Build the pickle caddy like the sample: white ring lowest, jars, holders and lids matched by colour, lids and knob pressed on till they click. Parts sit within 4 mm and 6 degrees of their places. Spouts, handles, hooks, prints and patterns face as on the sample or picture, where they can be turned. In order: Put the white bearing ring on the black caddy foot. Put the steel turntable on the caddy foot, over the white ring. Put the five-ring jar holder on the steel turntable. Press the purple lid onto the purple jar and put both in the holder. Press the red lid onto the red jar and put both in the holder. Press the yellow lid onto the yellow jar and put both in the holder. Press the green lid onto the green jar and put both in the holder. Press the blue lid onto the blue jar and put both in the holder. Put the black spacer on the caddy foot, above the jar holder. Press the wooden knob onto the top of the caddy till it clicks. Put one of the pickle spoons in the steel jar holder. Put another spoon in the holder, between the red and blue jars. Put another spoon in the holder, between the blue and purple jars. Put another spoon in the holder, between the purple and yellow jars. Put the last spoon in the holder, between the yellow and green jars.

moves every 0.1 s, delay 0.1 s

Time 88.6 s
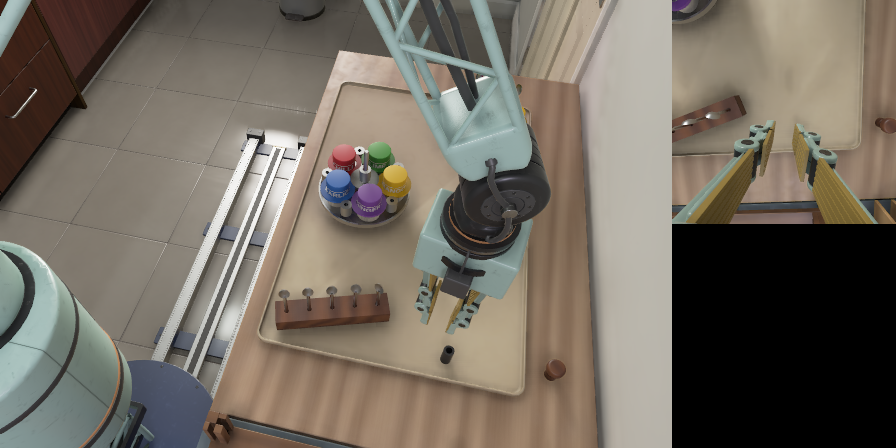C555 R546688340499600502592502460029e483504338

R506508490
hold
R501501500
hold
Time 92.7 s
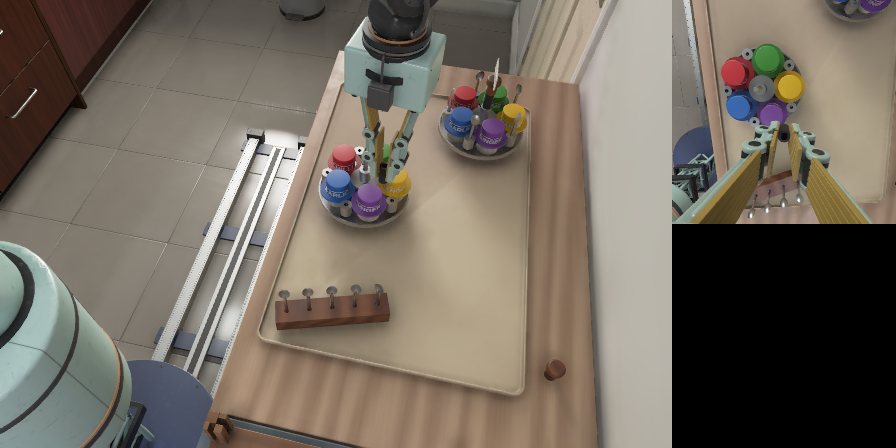C555 R523667404501600498592498460015e457490373

R485495540
R490501529
R494505517
R498505507
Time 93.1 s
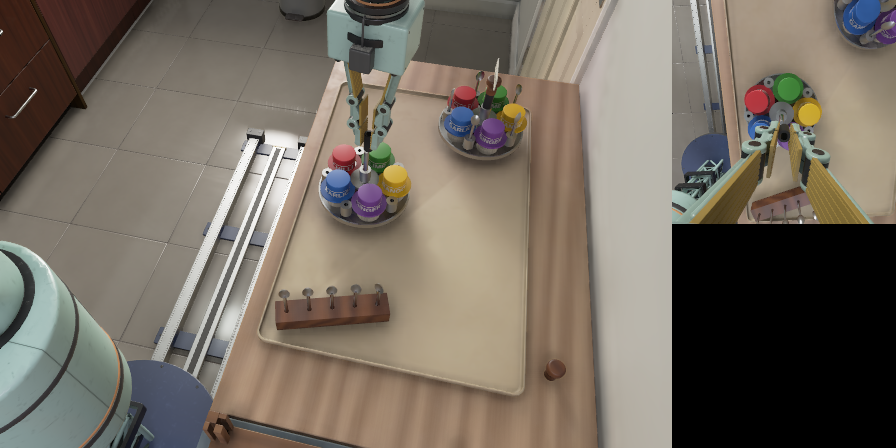C555 R518665418501600498592499460015e453490382

hold
hold
hold
R500505500
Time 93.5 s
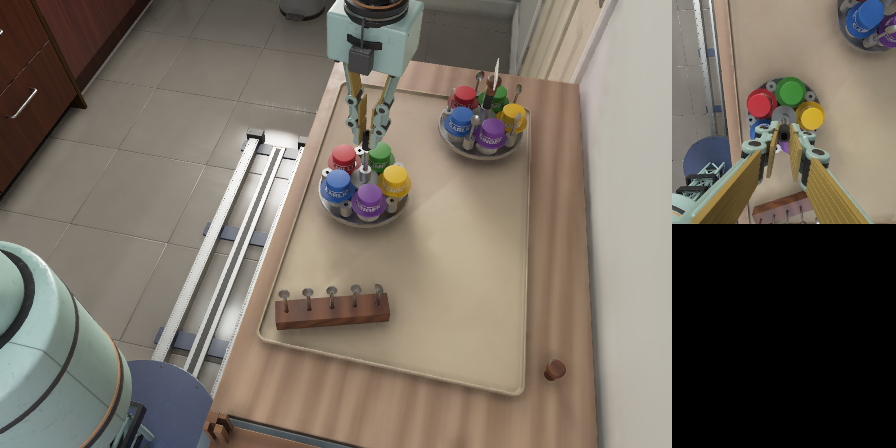C555 R518667420500600500592500460015e453490382

R500509500
R500514500
R500517500
R501523500
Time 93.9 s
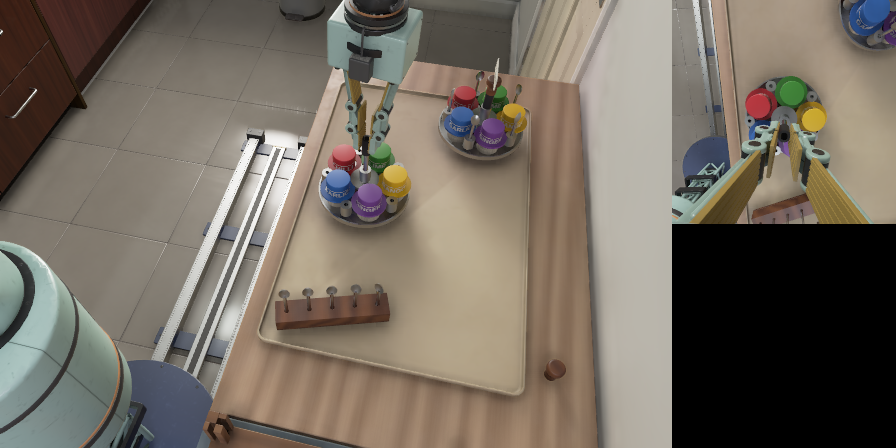C555 R518671420500600500592500460015e455492383

R500526500
R500522500
R500514500
R500506500
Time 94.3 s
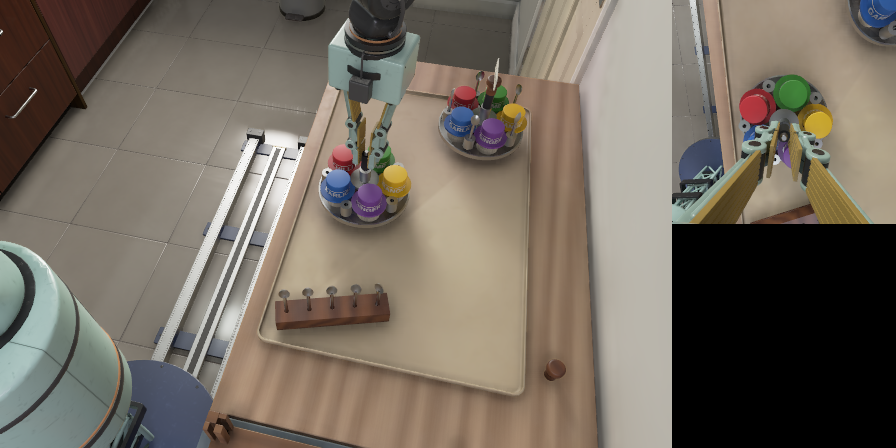C555 R518680420499600500592500460015e461497387

hold
hold
R500500500500500500510
hold
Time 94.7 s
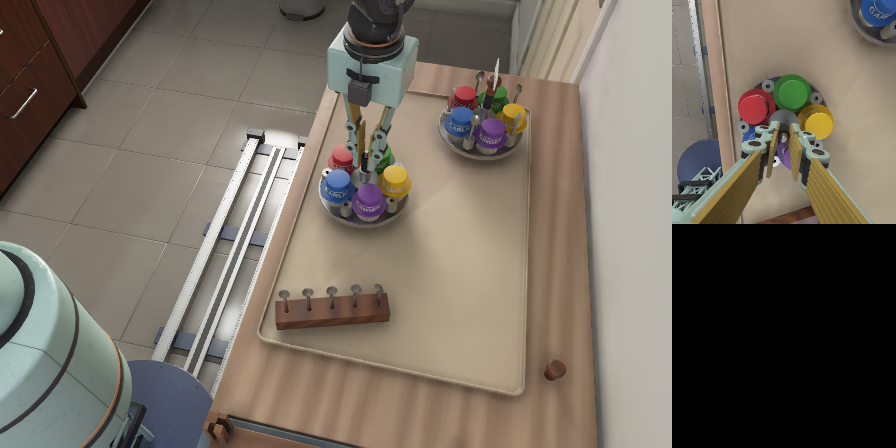C555 R518681420500600500592500460015e462498387

hold
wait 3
R500499500
R500493500
R500486500
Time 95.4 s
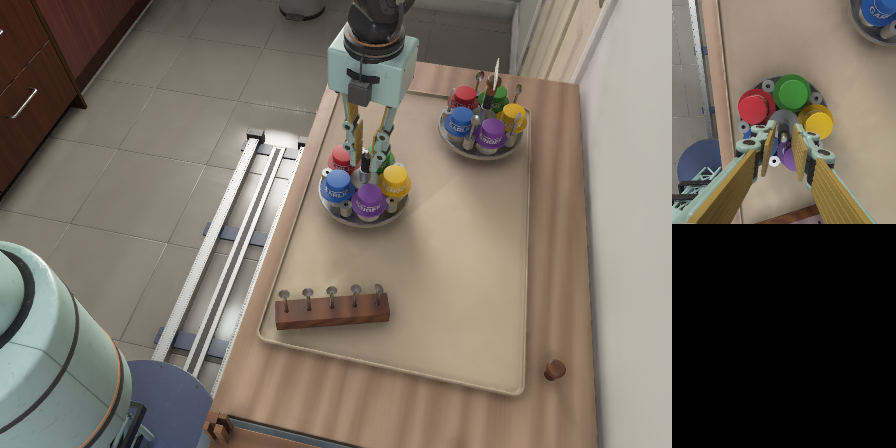C555 R518681420500600500592500460026e462498387

R500475500
R502468498500500500515
R509471490500501500500
R517482479500502500500
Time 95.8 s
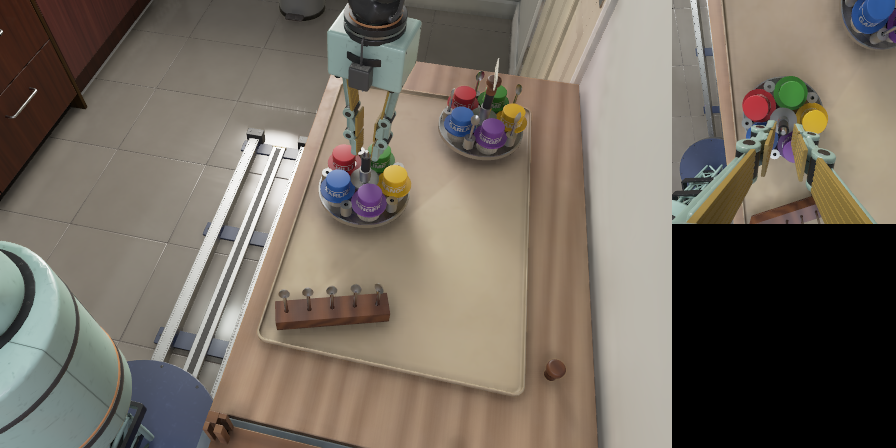C555 R518672419500600500592500460026e456493384

R526493468500505501500
R532499460500509501500
R536505457499513500500
R535508457499516500500
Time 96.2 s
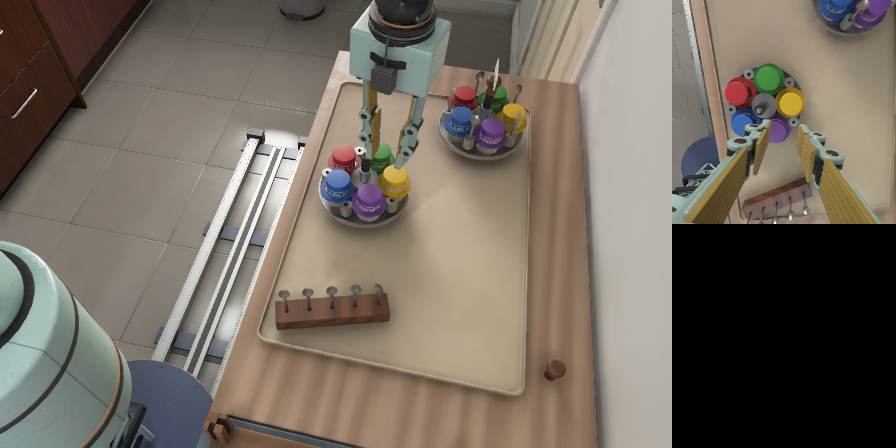C555 R528667407500600501589501454041e459492375

R534509458499519499500
R533510459499520499500
R532511461499519499500
R531512461498519499500
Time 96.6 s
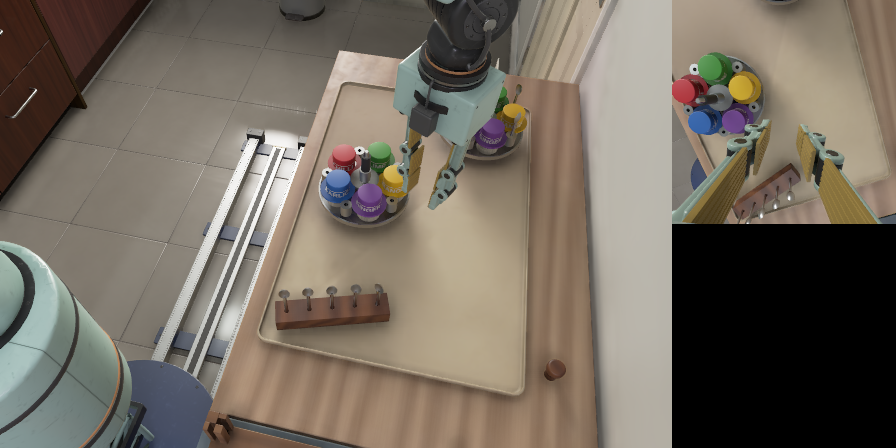C555 R540670392499600501576502435041e469496366

R531513461498520498500
R531513462498520498500
R532512461499519498500
R532513462499519499500
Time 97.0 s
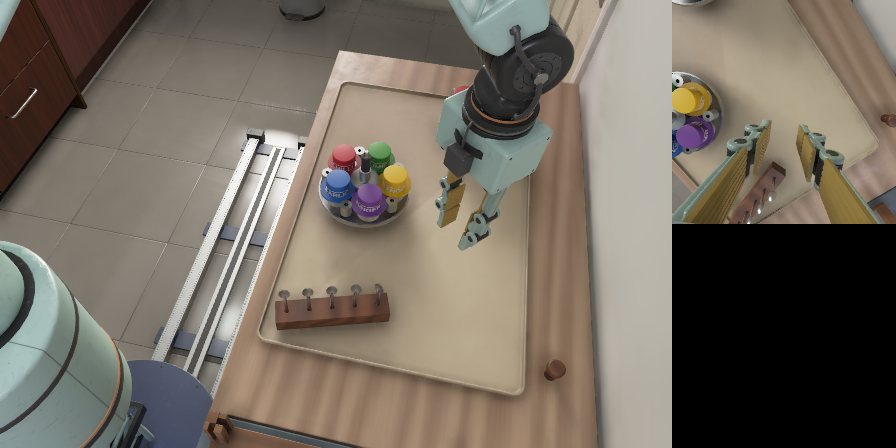C555 R555675373499600501551501414041e479503357

R532513461499520499500
R532514462499520499500
R532514461499519498500
R533513460498519498500
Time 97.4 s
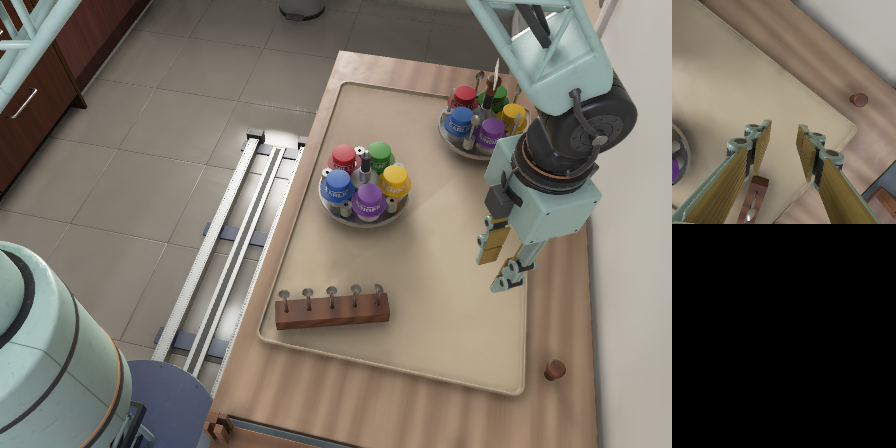C555 R568681357498600501525502403041e489511348

R533514459498517498500
R534514459499514498500
R533514460499510498500
R530513464499506499500
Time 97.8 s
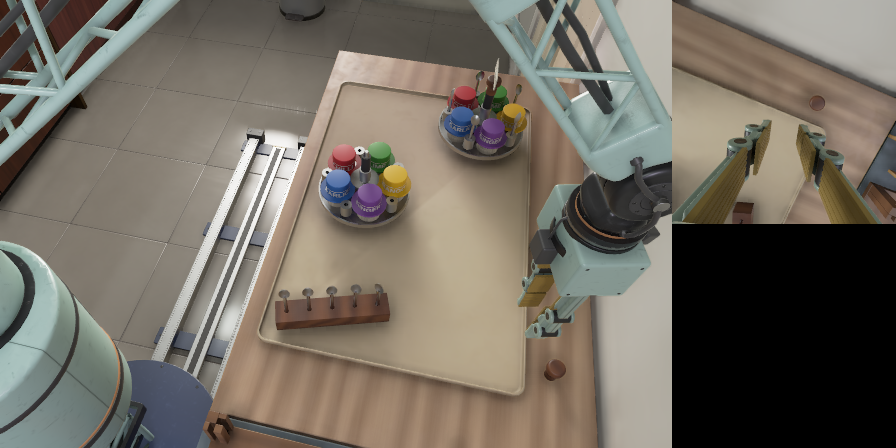C555 R581686342499600501503501400041e498520338

R521512475499503499500
R512510486
R505506494
hold
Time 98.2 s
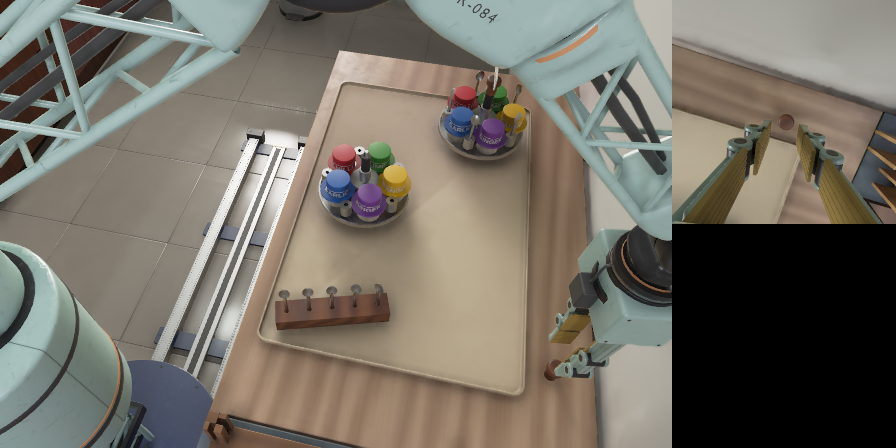C555 R592691328498600501494501400041e505529331

R500500500499500498500
hold
hold
R500506501
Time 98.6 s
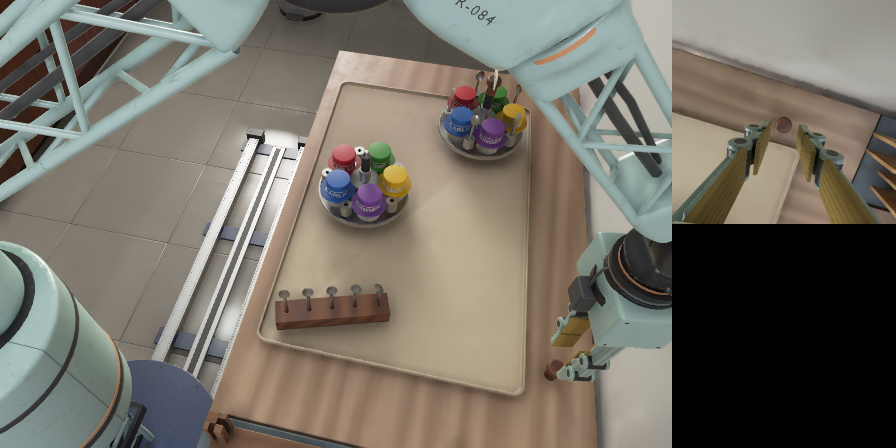C555 R592692328500600500494500400041e504528331

R500513501
R501522500
R500526500
R500524500
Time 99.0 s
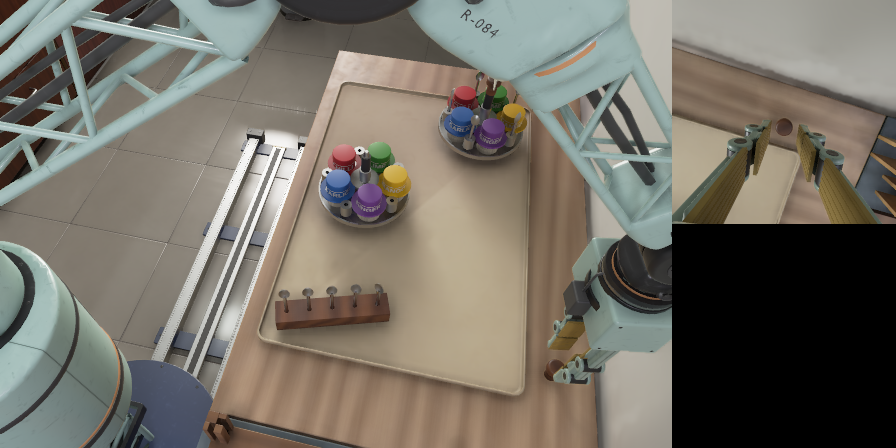C555 R592697328500600500494500400041e506531331

R500516500
R500506500
hold
hold
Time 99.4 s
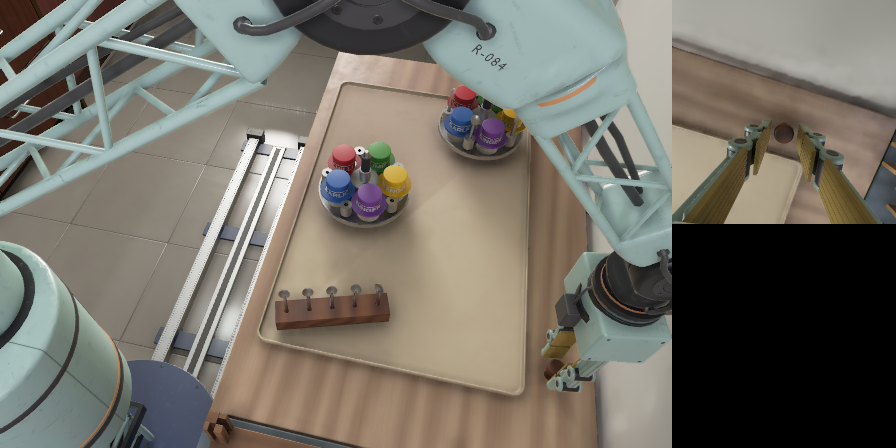C555 R592704328500600500494500400041e509535331

R500500500500500500477
hold
hold
hold
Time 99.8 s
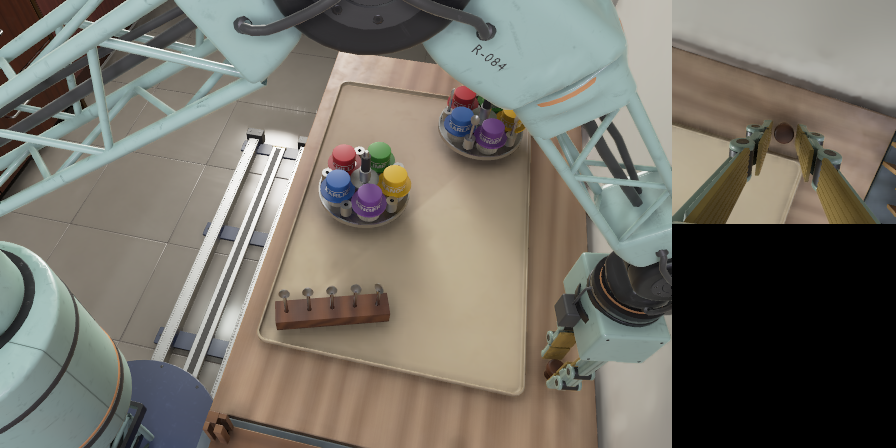C555 R592704328500600500494500400030e509535331

hold
hold
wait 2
R499494500
R498487503
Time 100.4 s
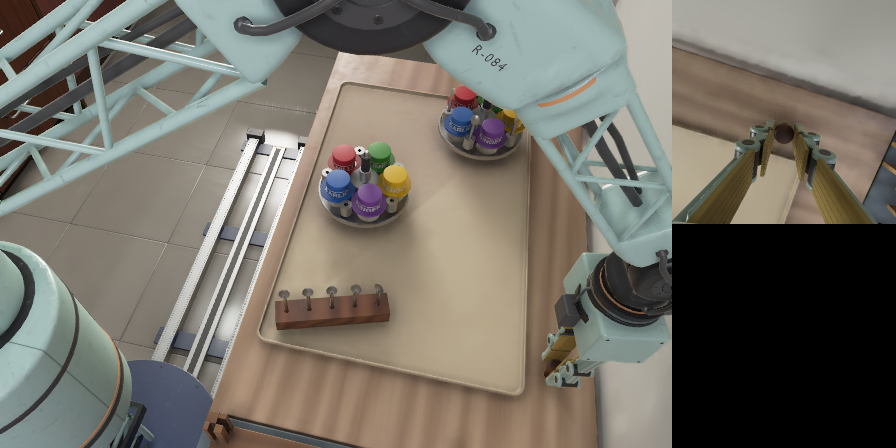C555 R592704328500600500494500400027e509535331

R491482511
R483481521
R474480531
R470480538
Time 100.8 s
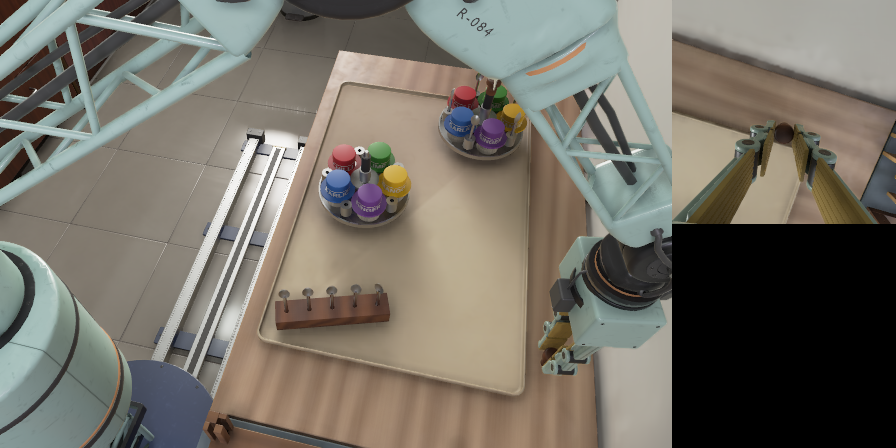C555 R588698332501600500494500400027e505529333

R467481540
R468482540
R468482540
R468482540
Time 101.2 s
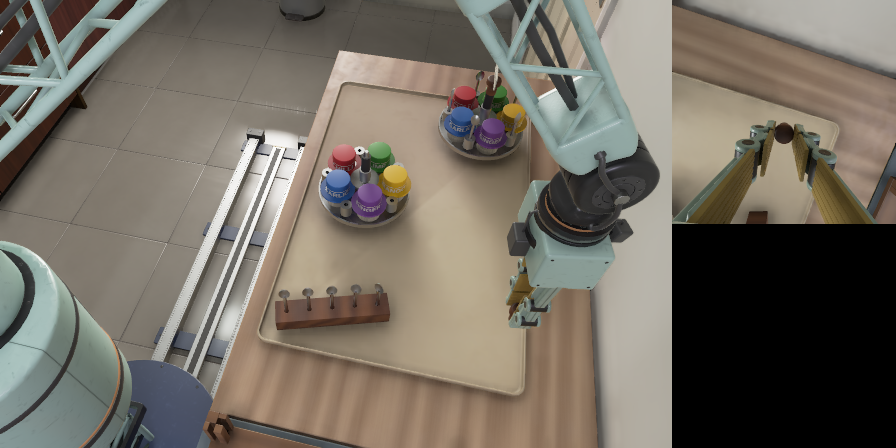C555 R575689349502600499494499400027e495517344

R467481540
R467481540
R467482540
R467482540
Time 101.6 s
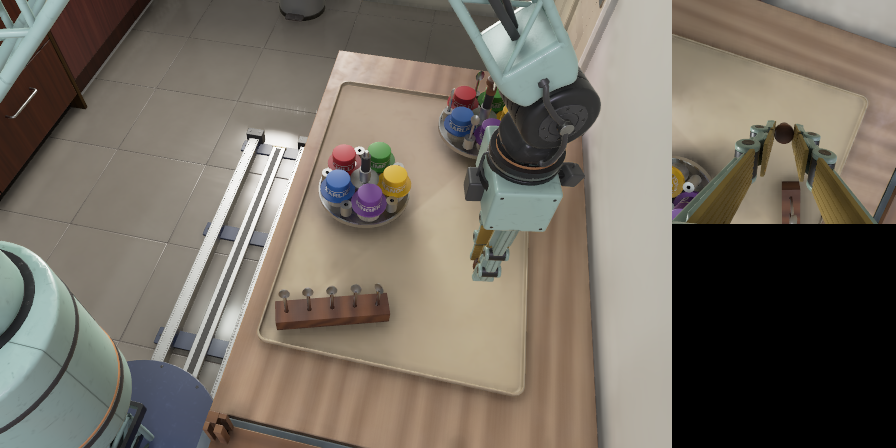C555 R562682366502600499494499400027e485507354

R468481540
R468482540
R467483541
R467484541
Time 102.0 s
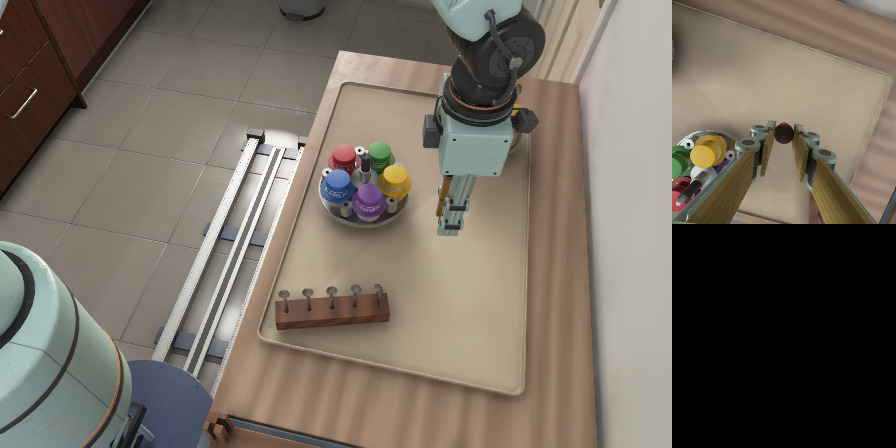C555 R548674382502600499494499400027e473499363

R467485541
R467485542
R466487542
R467489541
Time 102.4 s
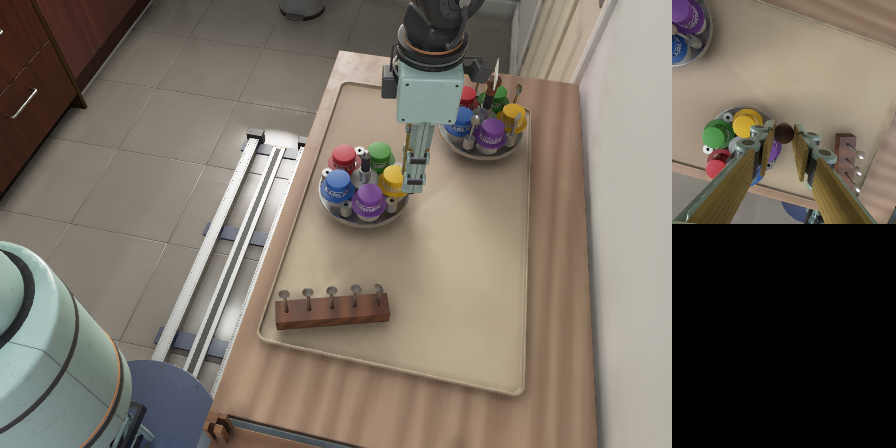C555 R534667400502600499494499400027e462493372

R468494539
R472498535
R480502526
R489505515
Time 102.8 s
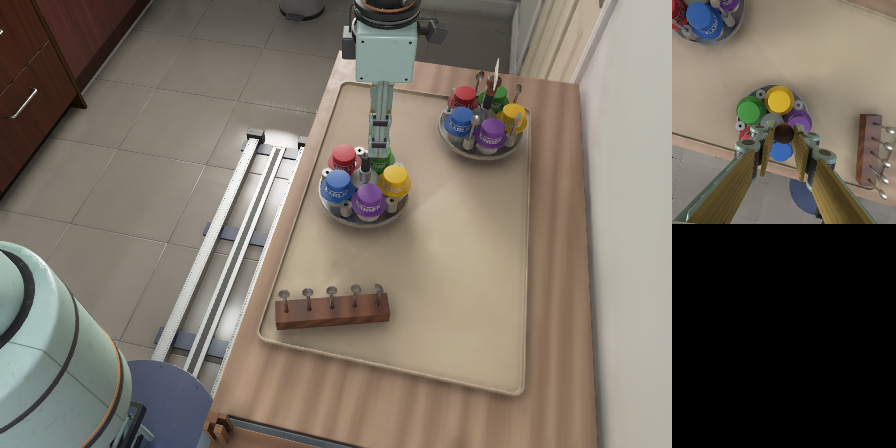C555 R521664416501600499494499400027e453489380

R496505506
R499502502
hold
hold
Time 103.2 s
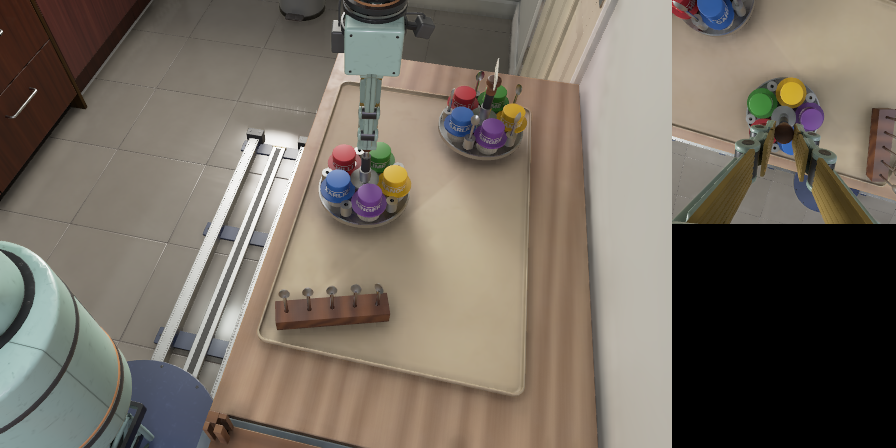C555 R518666420500600500494500400027e453490382

R500504500
R500508500
R501511500
R501512500
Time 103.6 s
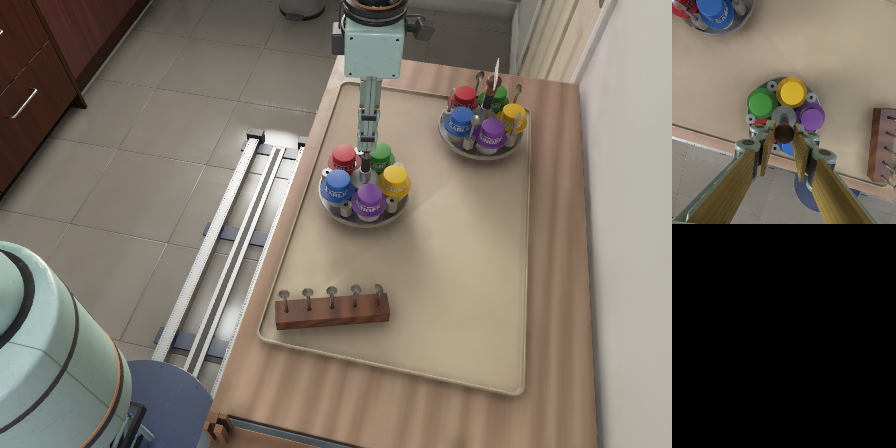C555 R518667420500600500494500400027e454491382

R500514500
R500515500
R500515500
R500519500
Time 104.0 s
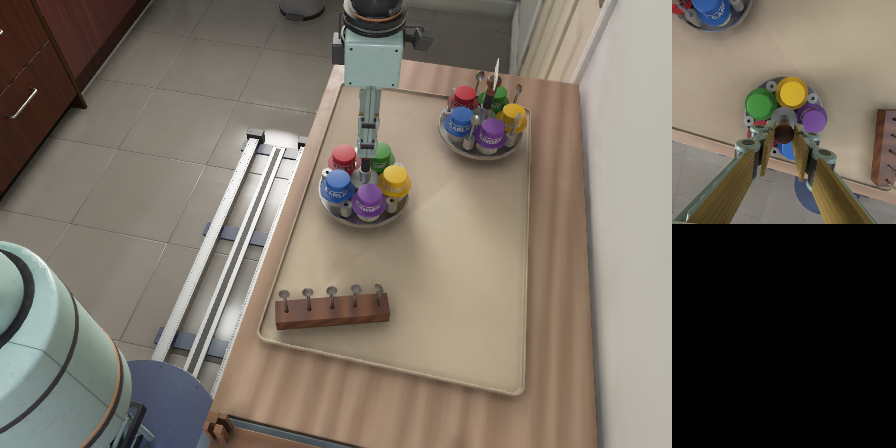C555 R518671420500600500494500400027e456493384

R500520500
hold
R500517500
hold
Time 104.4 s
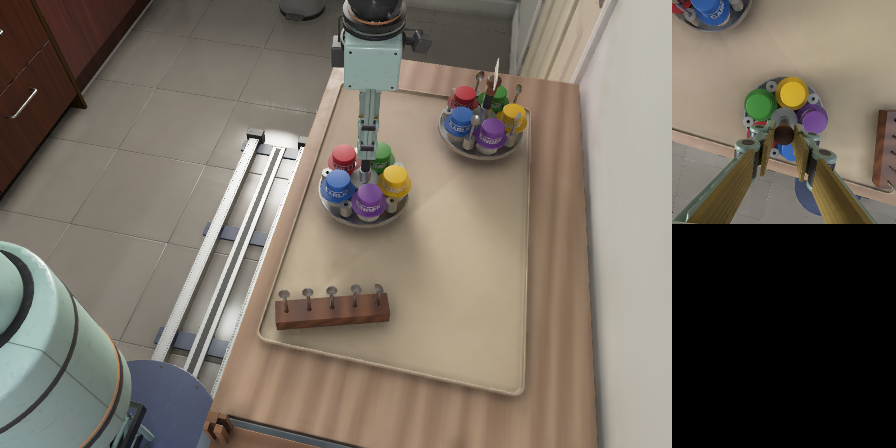C555 R518672420501600500494500400027e457493384

hold
R500511500
R500507500
R500503500
R500499500
R500498500
hold
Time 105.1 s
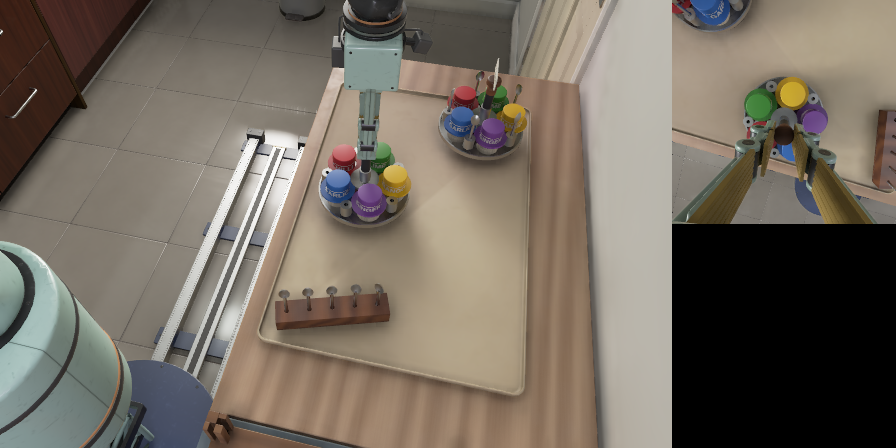C555 R518672420500600500494500400027e456493384

hold
R500498500499500500511
hold
hold
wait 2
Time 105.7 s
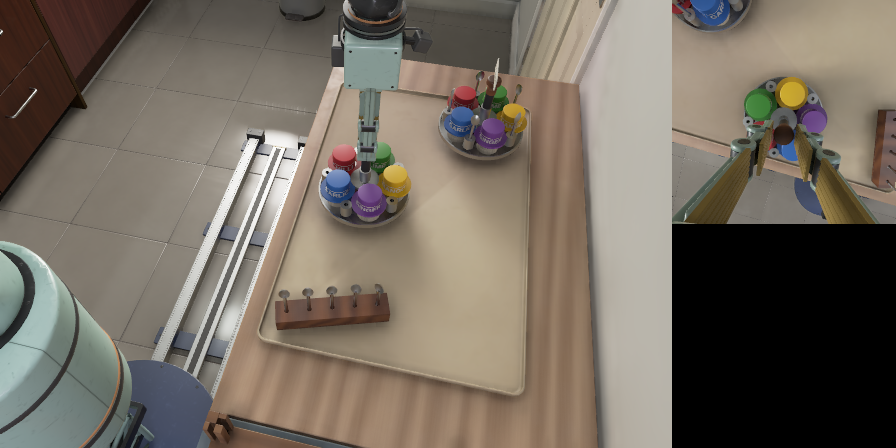C555 R518672420501600500494500400038e456493384

hold
hold
hold
R500497500
R500492500
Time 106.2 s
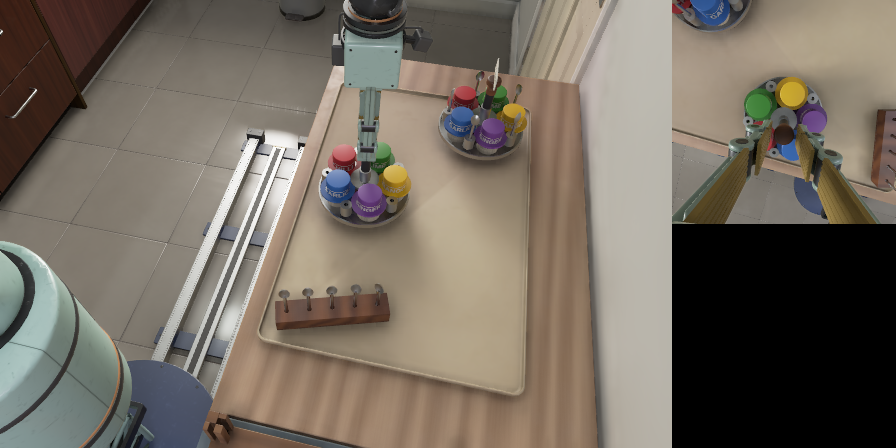C555 R518672420500600500494500400038e456493384

R500482500
R500472500
R499469495500500501487
R497475487
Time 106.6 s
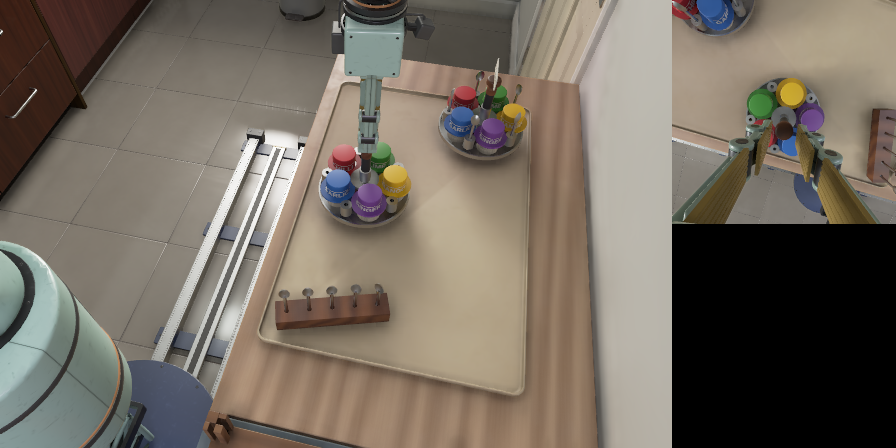C555 R518665420501600500494500400038e452489382

R494486475500499501500
R491496463500498500500
R489505454500498500500
R489511451500497500500
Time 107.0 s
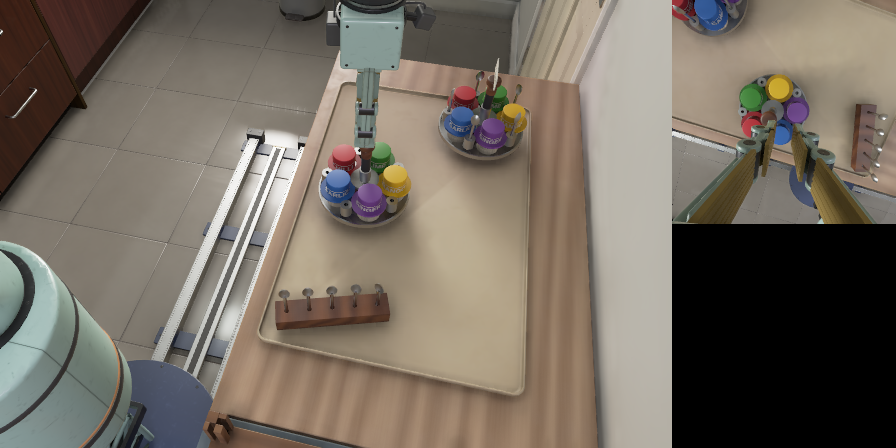C555 R515658410500600500496500400025e446484374

R488515451499496501500
R488517450498496501500
R488518451498497500500
R488519451498497500500
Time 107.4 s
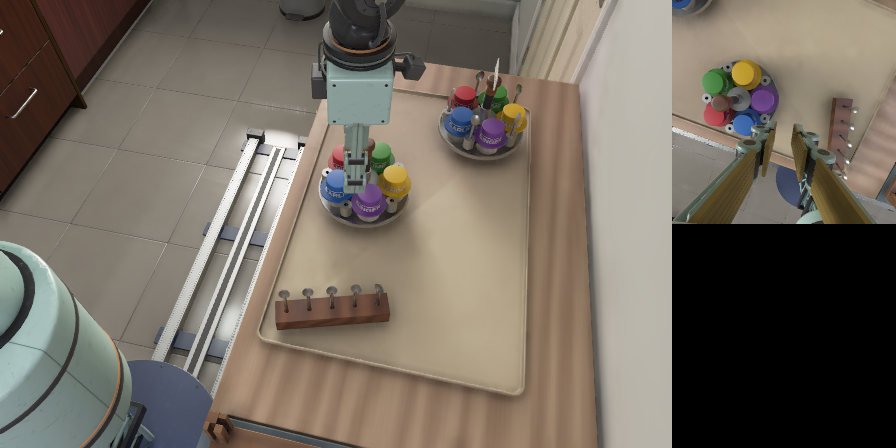C555 R511663390500600501501501400025e447482364

R489520452498496500500
R489520452498496501500
R489518454498497500500
R490518458498498500500
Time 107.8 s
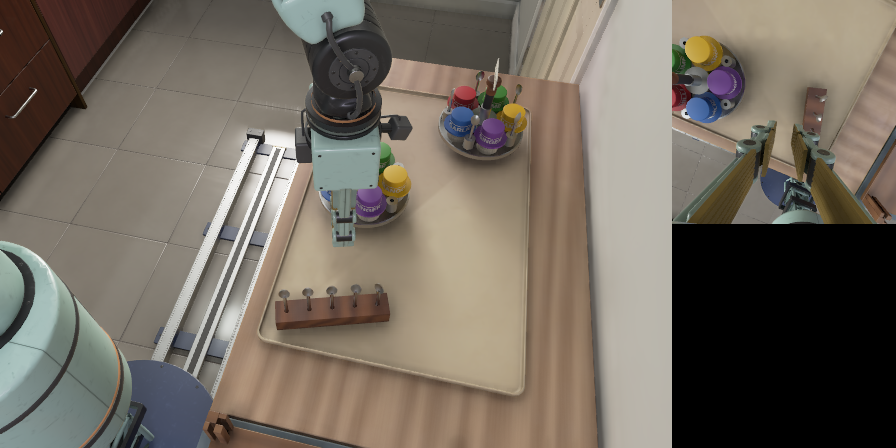C555 R506671369500600502506502400025e451483355

R492516468
R495513480
R498508490
R499504497
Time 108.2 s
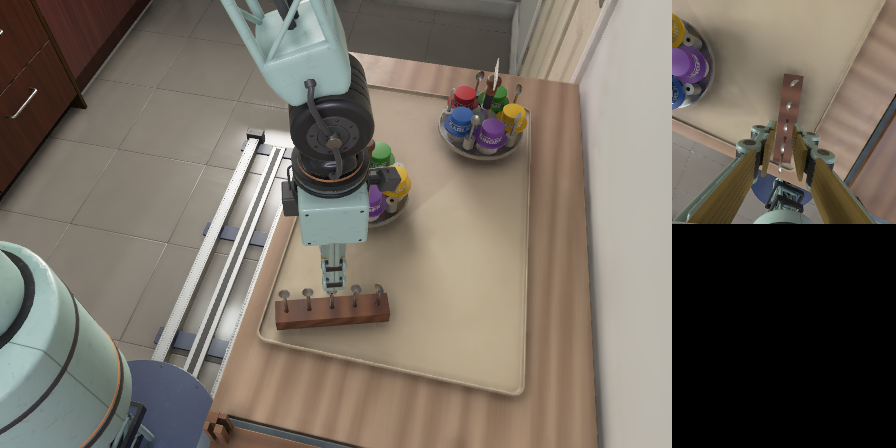C555 R502678355500600502508502400025e456485347

hold
hold
hold
R500506500
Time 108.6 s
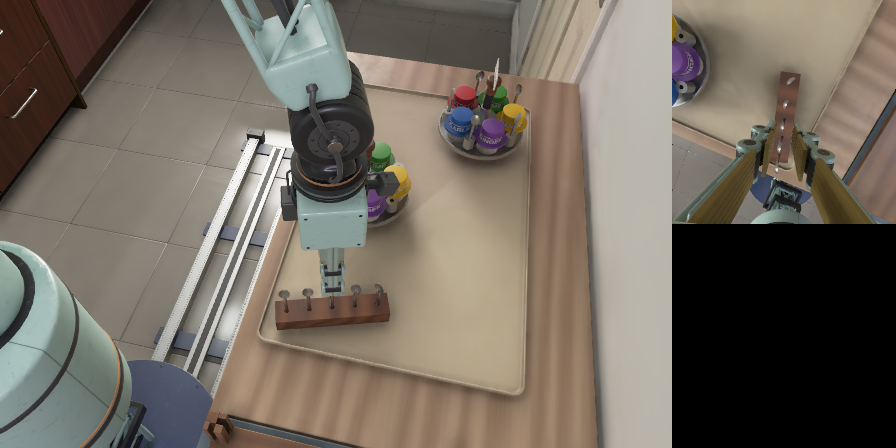C555 R502679355500600500508500400025e457485348

R500511500
R500516500
R500516500
R500514500
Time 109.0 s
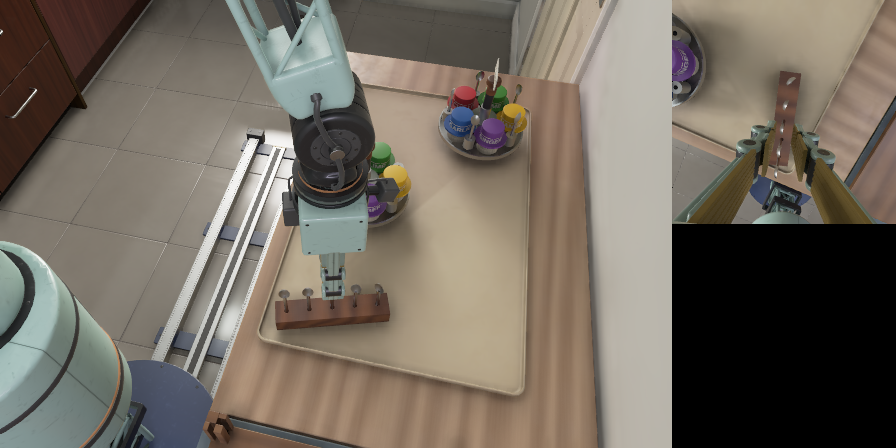C555 R502683355500600500508500400025e461488349

R500512500
hold
R501502500
hold
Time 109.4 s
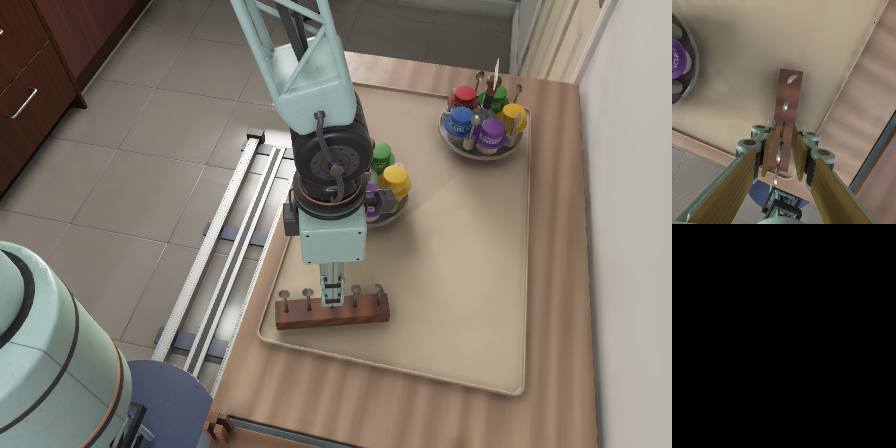C555 R502688355500600500508500400025e466491349

R500500500500500500475
hold
hold
hold
